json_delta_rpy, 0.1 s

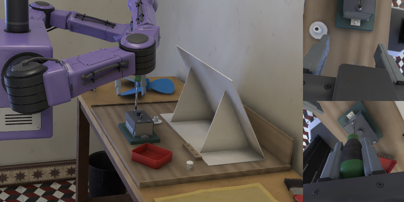R 431 159 1049, 0 0 -100, 91 -40 0, 30. L 434 245 938, -1 -58 -82, -100 1 0, 78. Base. Camera 29 -1315 1486, 28 90 -34, 96 -27 7

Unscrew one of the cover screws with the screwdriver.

{"right": {"position": {"x": -0.1, "y": 0.7, "z": 0.0}, "rotation": {"roll": 0.1, "pitch": 0.1, "yaw": 12.0}, "grip": 0.00}}
